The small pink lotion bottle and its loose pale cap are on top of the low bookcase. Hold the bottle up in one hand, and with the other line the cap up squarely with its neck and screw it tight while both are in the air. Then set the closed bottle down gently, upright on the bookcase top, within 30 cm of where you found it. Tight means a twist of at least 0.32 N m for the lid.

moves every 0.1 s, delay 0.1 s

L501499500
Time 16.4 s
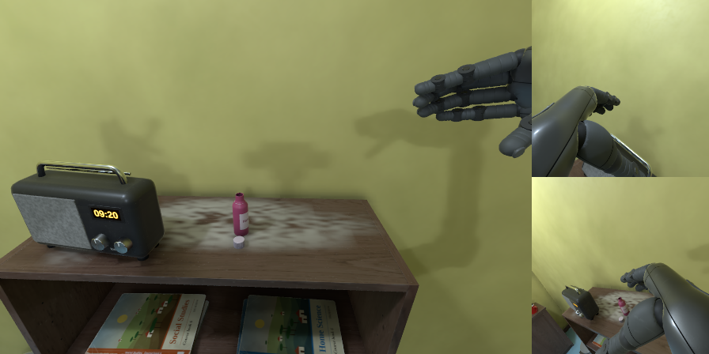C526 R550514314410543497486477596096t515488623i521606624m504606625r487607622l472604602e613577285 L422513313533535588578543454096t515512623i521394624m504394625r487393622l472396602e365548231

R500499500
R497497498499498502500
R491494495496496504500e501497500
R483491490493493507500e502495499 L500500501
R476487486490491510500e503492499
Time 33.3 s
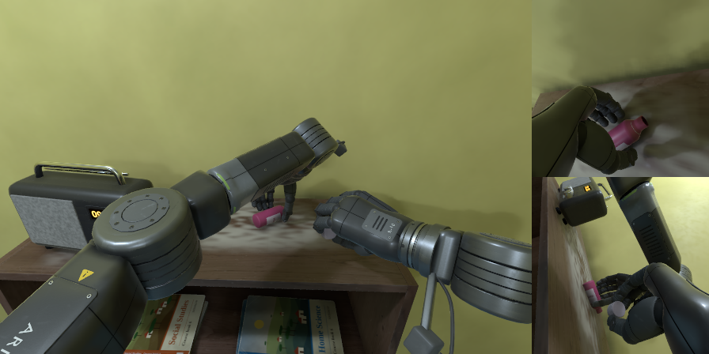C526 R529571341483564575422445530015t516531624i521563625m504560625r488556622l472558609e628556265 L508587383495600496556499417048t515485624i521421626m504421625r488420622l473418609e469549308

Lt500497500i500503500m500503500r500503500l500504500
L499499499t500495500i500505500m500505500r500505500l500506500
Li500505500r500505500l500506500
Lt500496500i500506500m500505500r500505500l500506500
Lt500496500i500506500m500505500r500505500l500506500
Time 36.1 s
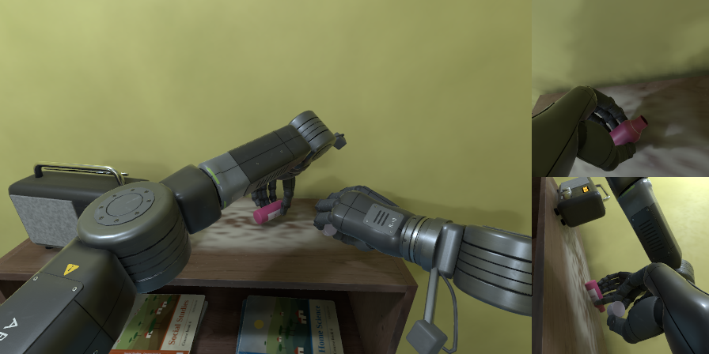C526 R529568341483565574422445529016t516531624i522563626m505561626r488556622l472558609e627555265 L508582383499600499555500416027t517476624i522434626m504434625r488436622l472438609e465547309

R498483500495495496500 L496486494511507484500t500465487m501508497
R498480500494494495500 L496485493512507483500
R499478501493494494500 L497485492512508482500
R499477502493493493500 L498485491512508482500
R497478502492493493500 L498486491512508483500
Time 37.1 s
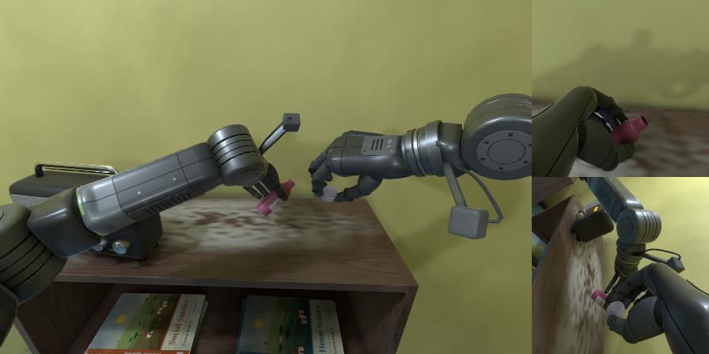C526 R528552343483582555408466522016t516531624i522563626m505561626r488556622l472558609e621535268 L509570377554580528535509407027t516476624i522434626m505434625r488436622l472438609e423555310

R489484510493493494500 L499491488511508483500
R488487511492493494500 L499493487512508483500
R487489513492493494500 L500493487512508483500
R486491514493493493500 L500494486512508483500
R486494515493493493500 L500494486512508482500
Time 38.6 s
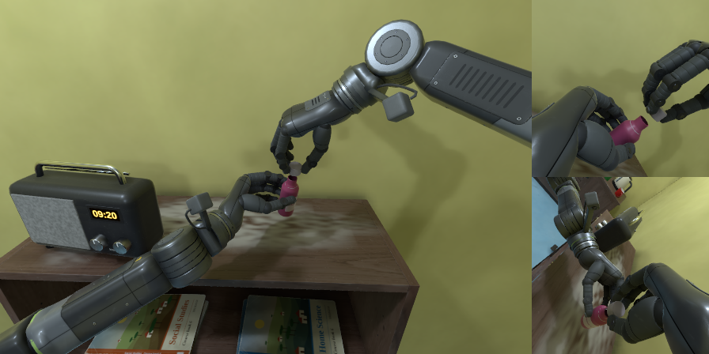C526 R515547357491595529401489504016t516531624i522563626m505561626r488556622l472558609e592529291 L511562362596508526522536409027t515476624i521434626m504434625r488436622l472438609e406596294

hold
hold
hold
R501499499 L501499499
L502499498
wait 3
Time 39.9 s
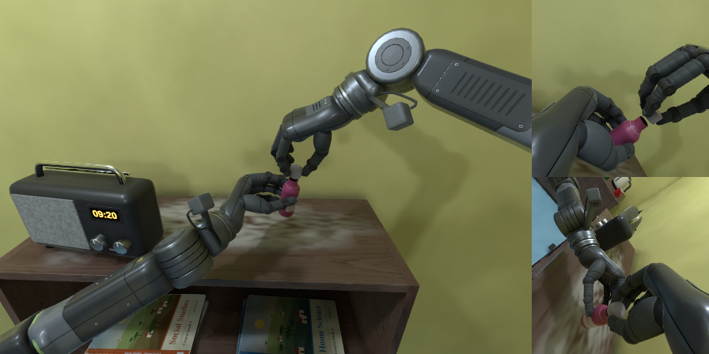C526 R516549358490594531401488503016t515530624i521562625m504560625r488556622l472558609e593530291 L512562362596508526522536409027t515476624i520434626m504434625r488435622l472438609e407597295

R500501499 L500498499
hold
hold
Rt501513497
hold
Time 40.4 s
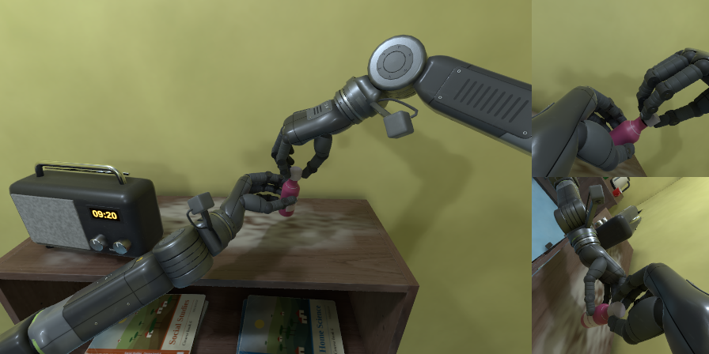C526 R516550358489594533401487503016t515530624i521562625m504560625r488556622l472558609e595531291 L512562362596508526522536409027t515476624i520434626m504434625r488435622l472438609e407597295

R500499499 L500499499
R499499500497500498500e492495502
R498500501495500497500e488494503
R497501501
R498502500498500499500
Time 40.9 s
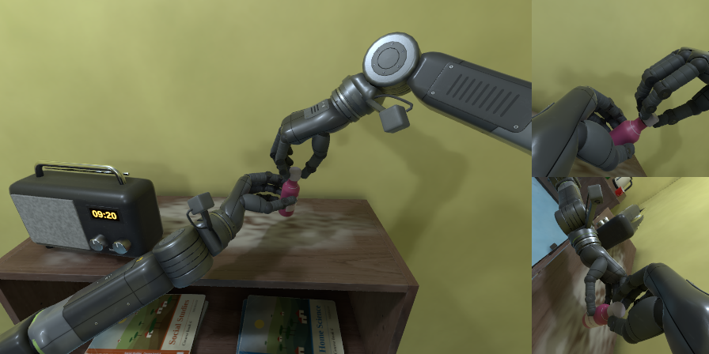C526 R515550359491595529401490504016t515530624i521562625m504560625r488556622l472558609e592530292 L512562362596508526522536409027t515476624i520434626m504434625r488435622l472438609e406597295

R500503499t502513496m500496498
R501503500
R500503500 Lt502466487
R499502500
R499503500
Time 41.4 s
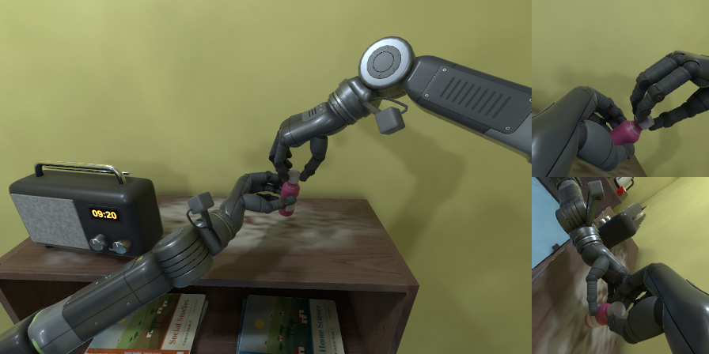C526 R515552359492596528401490504015t516530624i521562625m504560625r488556622l472558609e591530292 L512562362596508526522536409027t515476624i520434626m504434625r488435622l472438609e406597295

R500503500
Rt501511497i499493498m501497499
Rt500508498i499494498
hold
hold
hold
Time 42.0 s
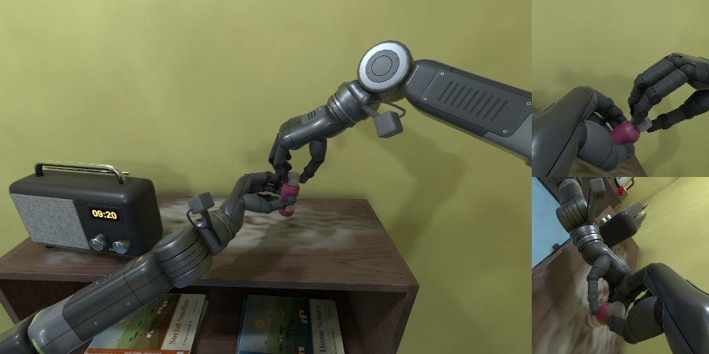C526 R515553359492595528401490504016t516530624i521562625m505560625r488556622l472558609e592531292 L512562362596508526522536409027t515476624i520434626m504434625r488436622l472438609e406597295

R500500499499513504500
R500500499497527508500t500510497
R500499499496539512500e519480478
R500499499496543514500t501512497i499493498e512467473
R500499499497545514500
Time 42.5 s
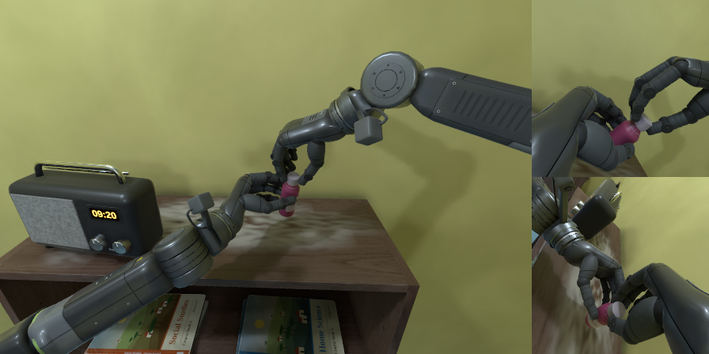C526 R514553359492596528410481538016t515530624i521562625m505560625r488556622l472558609e596528288 L512562362596508526522536409027t515476624i520434626m504434625r488436622l472438609e406597294

R499500499497543514500t502513497e489453471
R499500499496541513500t502514496i500492498
R499500500496540513500
R499500500496541513500e472473488
R499500500496543514500e471482497
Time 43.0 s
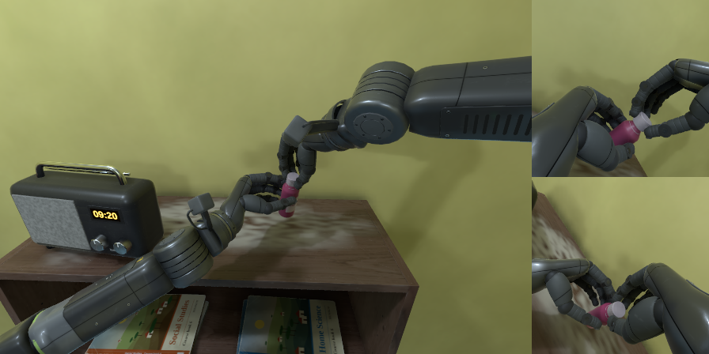C526 R515553360490595529459470586016t515530624i521562625m505560625r488556622l472558609e591508276 L512563363596508526522536409027t515475624i520434626m504434625r488436622l472438609e407597295

R500500500495548515500
R500499500495553517500
R500499500495556517500e454496513
R499499499495557518500e461513526
R500500499494557518500e461519530
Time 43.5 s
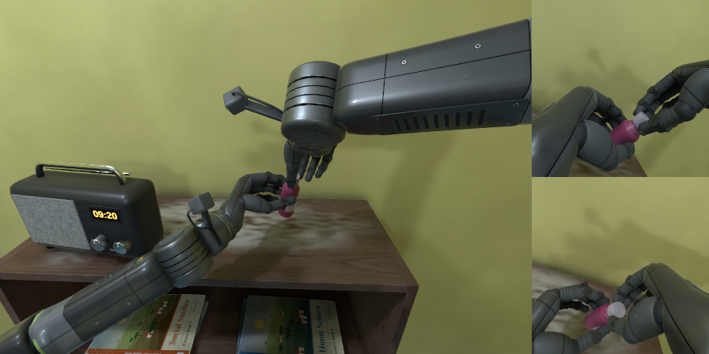C526 R515553360490595530540476588016t515530624i521562625m505560625r488556622l472558609e575500276 L512562363596508526522536409027t515475624i519433626m504434625r488436622l472438609e407597295

R501501500494555518500
R501501499495549515500
R500501497496539512500t502510497i499494498m500497499
R500500497497524507500t501503500i500498500m500499500
R500500498498510504500t500499500i500501500m500501500r500501500l500501500
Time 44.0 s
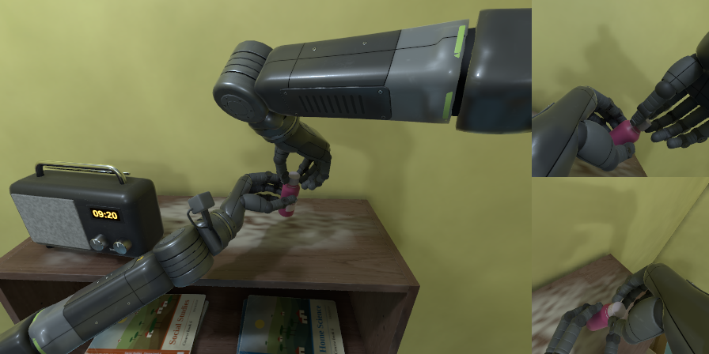C526 R515553360491594532594497535016t514530624i521562625m504561625r488556622l472558609e558506285 L512562363596508526522536409027t515475624i519433626m504434625r488436622l472438609e407596295

Rt500499500i500502500m500502500r500502500l500502500
Rt501499500i500502500m500502500r500503500l500503500
Rt501498500i500503500m500503500r500503500l500503500
Rt501494500i500506500m500507500r500508500l500508500
Ri500506500m500507500r500512500l500510500
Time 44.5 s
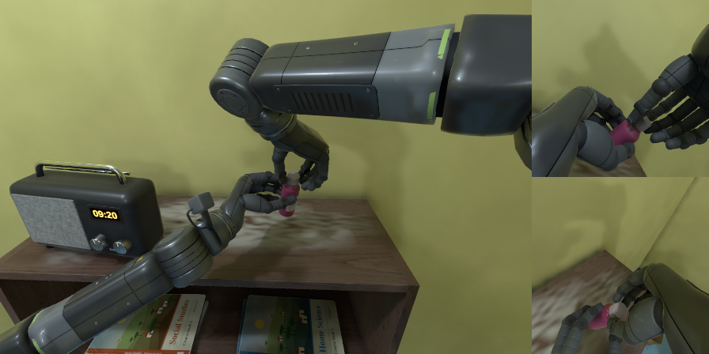C526 R515553360490595531595500531023t515527625i521565625m504564625r488560622l472562609e555508286 L512562362596508526522536409027t515475624i520434626m504434625r488436622l472438609e407597295

Rt500497500l500510500
Rr500506500
R501499498500498499500m500501500
R501499499501487496500
R501499499502474492500e521492492
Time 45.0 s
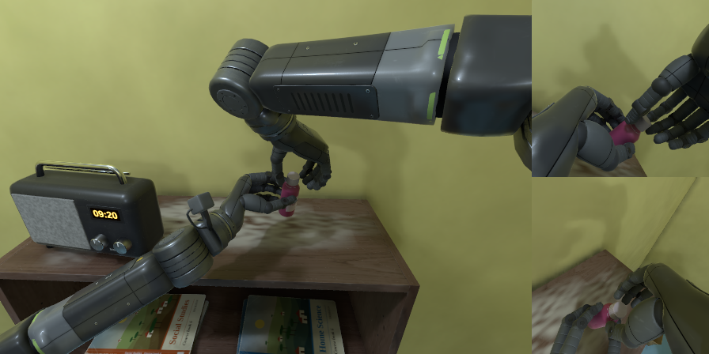C526 R515553360491595531595499532033t515522624i521570626m504570625r488571622l472573609e556508286 L512562362596508526522536409027t515475624i520434626m504434625r488436622l472438609e407597295

R502499499504461488500 Lt500466487i501522492
R503499498505453485500
R502498498505449484500e548499490
R501498498505448484500 Li499520493
R500499498505448484500e549510493
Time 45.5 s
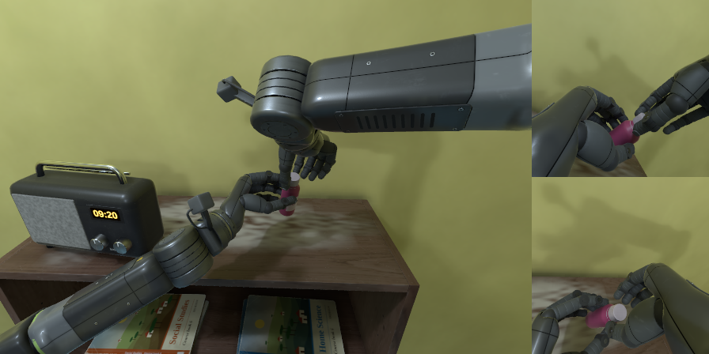C526 R515553360490595530551479583033t515522625i521570626m504571625r488571622l472573609e571505282 L512562362596508526522536409027t515476624i522434626m505434625r488435622l472438609e407597295

R500499498505448484500
R501499499505448483500e544520497
R501499499505449484500
R501499499505452485500
R500499499504456487500
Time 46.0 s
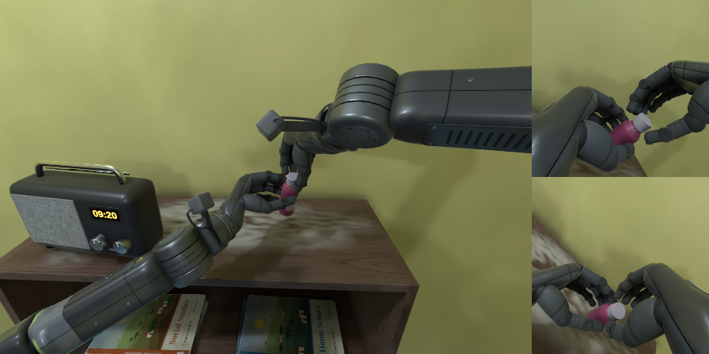C526 R514553360491595529466469589033t515522625i521570626m504571625r488571622l472573609e592512280 L512562363596508526522536409027t515476624i522434626m505434625r488435622l472438609e406597295

R500499500504458487500e516537517
R499499500504458487500e509549526
R500499499504457487500e500553530
R501499499504460488500
R501499499504466490500 Lt502466488
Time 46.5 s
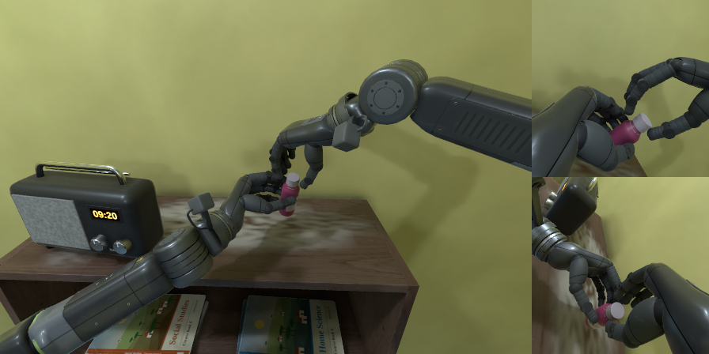C526 R514553360491595529413478544033t515522625i521570626m504571625r488571622l472573609e599531289 L512562362596508526522536409027t515476624i522434626m505434625r488435622l472438609e406597295

R499498498503479494500
hold
R500499498
hold
hold
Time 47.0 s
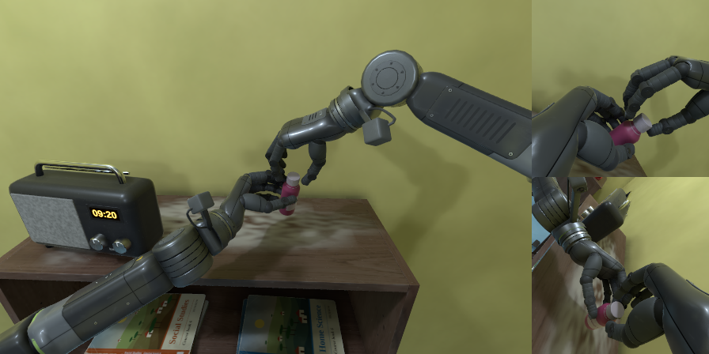C526 R514553360491595530404484521033t515522625i521570626m504571625r488571622l472573609e595537293 L512562362596508526522536409027t515476624i522434626m505434625r488435622l472438609e407596295

R500499498502501499500
R500499496506501499500t500502500i500498500m500499500r500499500l501498500
R500498495506501499500t500506500i500495500m500495500r500495500l501494500
Ri500495500
Rt500505500i500494500m500495500r500495500l500495500 Lt503467488
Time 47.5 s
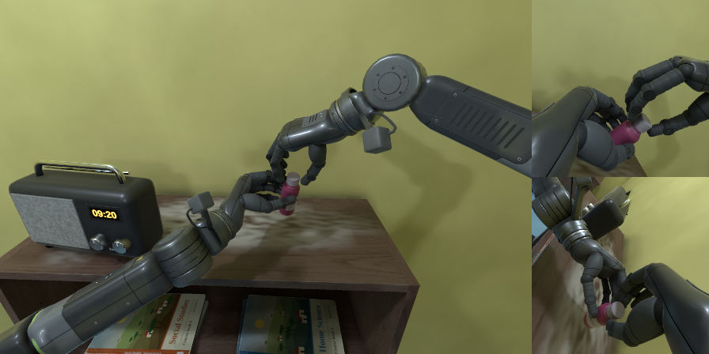C526 R515553359492593535404484521026t515526625i521567626m504568625r488568622l473569609e597537292 L512562362596508526522536409027t515476624i522434626m505434625r488435622l472438609e406596295

Rt500505500i500494500m500495500r500495500l500496500
Rt500505500i500494500m500495500r500495500l500495500
Rt500499500i500499500m500495500r500495500l500495500
Rm500495500r500495500l500496500
Rm500495500r500495500l500495500
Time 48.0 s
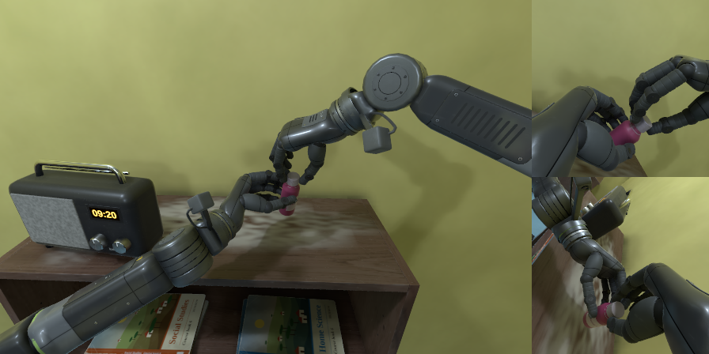C526 R515553359492593535404484521019t515528625i521563626m504561625r488561622l473562609e597536292 L512562362596508526522536409027t515476624i522434626m505434625r488435622l472438609e406596295

Rt500506499i500496499m500500499r500495500
Rt502519495i499490497m500498498
Rt503528490i499486495m500495497
Rt503526491i499486495
R500499499500509504500t502524492i499485495m500493498
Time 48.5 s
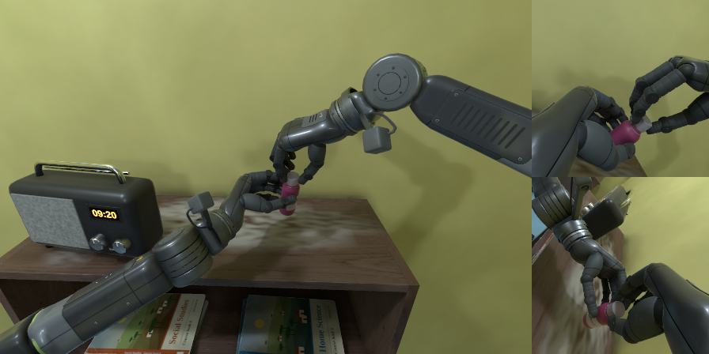C526 R515553359492593535404484521015t515531624i521563626m504560625r488555622l472557609e597536292 L512562362596508526522536409027t516476624i522434626m505434625r488436622l472438609e406596295

R500499499499521508500t502523492m500493497
R501499499498533512500
R501499499497539515500
R500499499496542516500t504524491i499484494
R500499500496544517500t504527489i499482493m501492496
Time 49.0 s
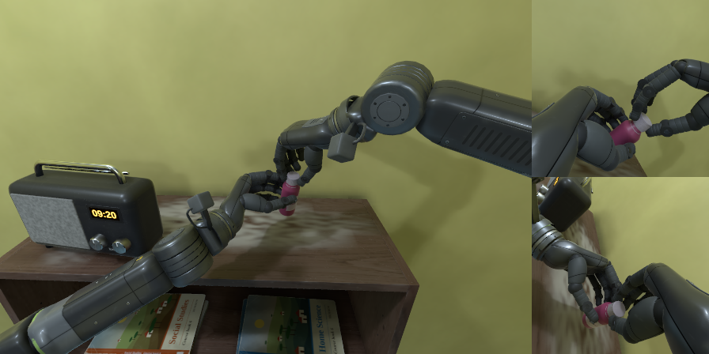C526 R515553359492593536425471559014t514531624i521562626m503560625r488555622l472557609e601532288 L512562362596508526522536409027t516476624i522434626m505434625r488436622l472438609e406596295

R499499500496546518500t505531487i498480493m501491496
R500499500496549519500t505532486i498480492m501490496
R500499500496551519500
R500499500496554520500
R500499500496554520500e454483512
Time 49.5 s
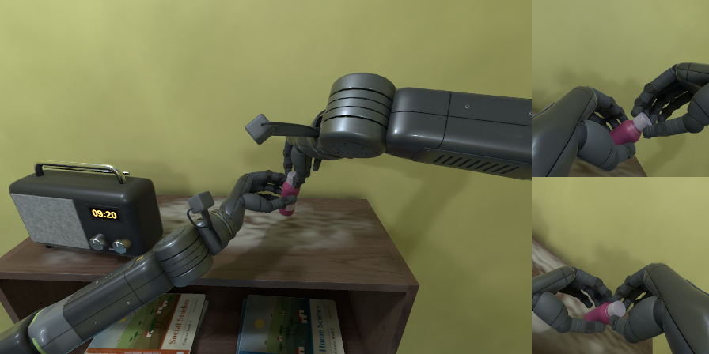C526 R515553359492593535496465593013t513532624i522562626m503560625r488555622l472557609e594524287 L512562363596508526522536409027t516476624i522434626m505434625r488436622l472438609e406596295

R500499500495554520500
R501499499495553520500t508531487m501489495
R501499499496548518500e455496511
R502500499496541515500
R502499498497526509500t513531486
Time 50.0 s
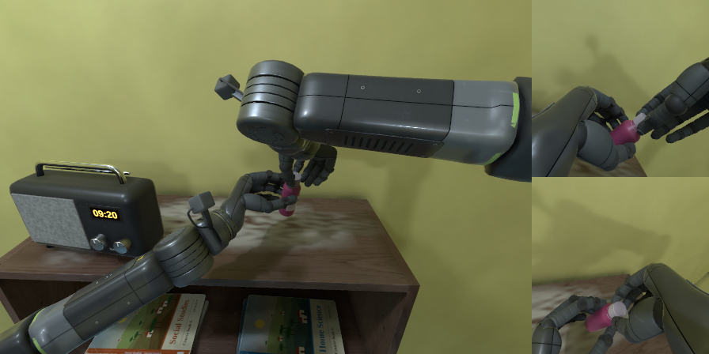C526 R515553360492593536574482564013t508533623i522560625m503561626r488555622l472557609e574519293 L512562362596508526522536409027t516476624i522434626m505434625r488436622l472438609e407597295

R502500498
Rt517531487m501487494
hold
Rt518531487
Rt511518495i498490497m500493497
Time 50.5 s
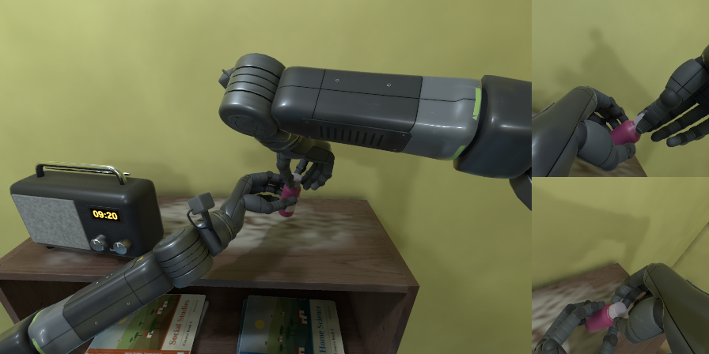C526 R515553360492593535585487552012t507533623i523560625m504561626r488555622l473557609e568519294 L512562362596509526521536409027t516476624i523434626m505434625r488436622l472438609e407596295

Rt501502500i500499500m500499500
R501499499500501501500t499499500i500501500m500501500r500501500l500501500
Rt500499500i500502500m500502500r500502500l500502500
Rt501499500i500502500m500503500r500503500l500503500
Rt501499499i500502499m500503500r500504500l500503500
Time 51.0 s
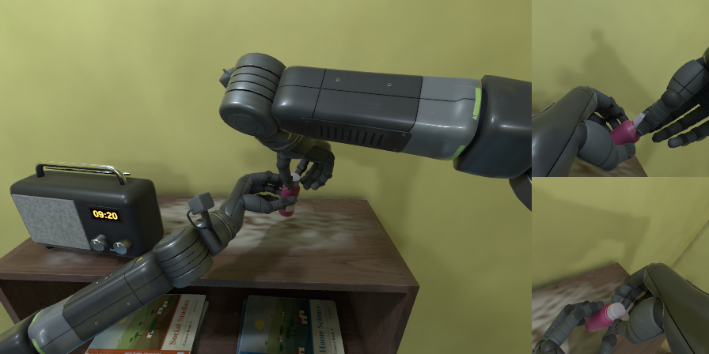C526 R515553360492593535585488551017t506529624i523562626m504563626r488556622l472559609e568519294 L512562363596508526522536409027t516476624i523434626m505434625r488436622l472438609e407596295

Rt504493500i500507500m500507500r500510500l500509500
Rt507490500i499510500m500508500r500515500l500510501
Rt507492501r500510500l500511500
Rt504497501i499504500r500507500l500508500
Ri499501500
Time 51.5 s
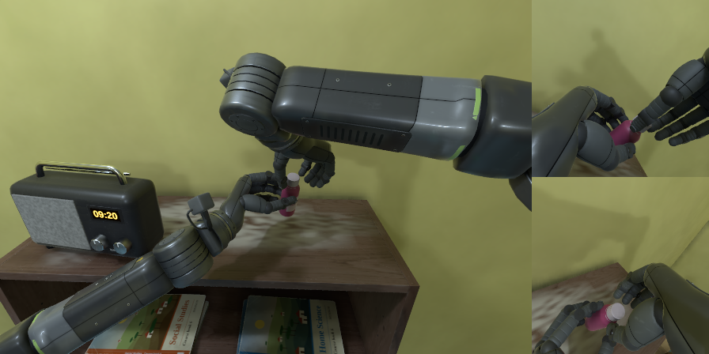C526 R515553360492593535585488551037t513520624i522572625m504572626r488571622l472571609e568519294 L512562363596508526522536409027t516476624i523434626m505434625r488436622l472438609e407597295

Rt501502500
hold
Rt501501500
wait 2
R501499498501487495500t500501500i500499500m500499500r500498500l500499500
R500499499503473489500 Li497521492
R501499499504458484500t500501500e538499490
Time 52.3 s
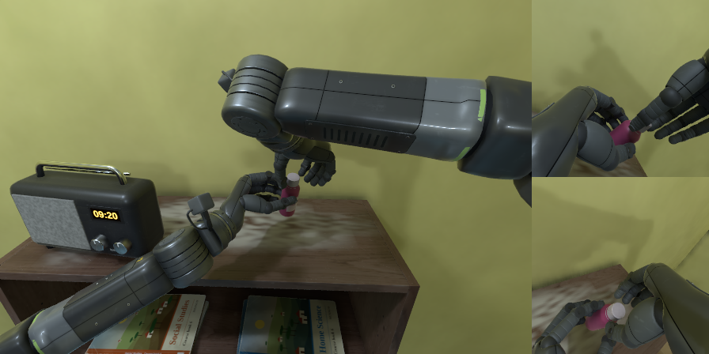C526 R515553360492593535579485559035t515522624i521572625m504572626r488572622l472574609e569519294 L512562362596508526522536409027t516476624i522434626m505434625r488436622l472438609e407597295

R501498499504449481500
R501498498504445480500
R501499498505445480500e549514488
R501500498505450482500
R500499498504459485500
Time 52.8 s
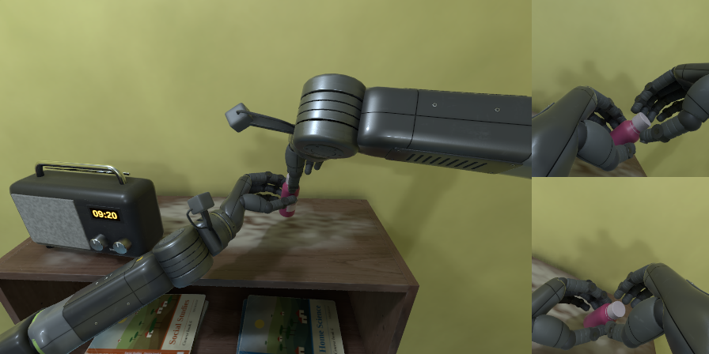C526 R515553360493593535505465594033t515522624i521571625m504571626r488571622l472574609e588522289 L512562362596508526522536409027t516476624i519434626m504434625r488437621l472438609e406597295

R500499498502475491500
hold
hold
hold
R500499499
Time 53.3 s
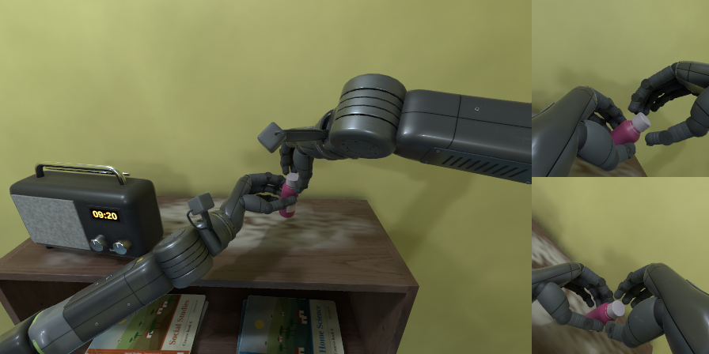C526 R515553359492593535473464589033t515522624i521571625m504571626r488571622l472574609e597526287 L512563363596508526522536409027t516476624i519434626m504434625r488437621l472438609e407597295

R500498500499500500500
R499498502495500498500
R498498503494500498500t500505500i500495500m500494500r500494500l500495500
hold
Rt500505500i500495500m500494500r500494500l500495500 Lt501467488i501520493
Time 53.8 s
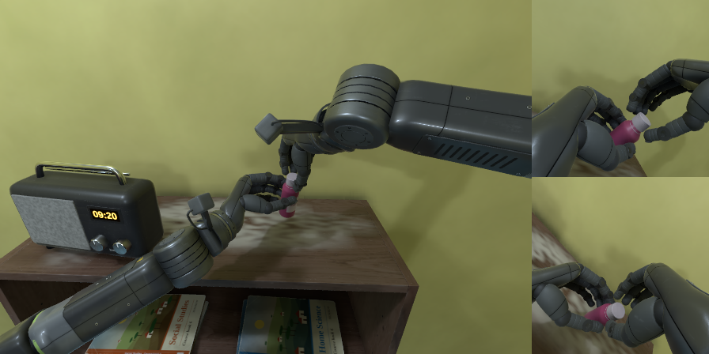C526 R514553360494595530473470591028t515525625i521569625m504568626r488568622l472571609e595525288 L512563363596508526522536409027t516476624i519434626m504434625r488437621l472438609e407597295

Rt500505500i500495500m500494500r500494500l500495500
R501498498500500500500t500499500i500495500m500494500r500494500l500494500
Rt500499500i500495500m500494500r500494500l500494500
Ri500495500m500494500r500494500l500494500
Ri500494500m500494500r500494500l500494500
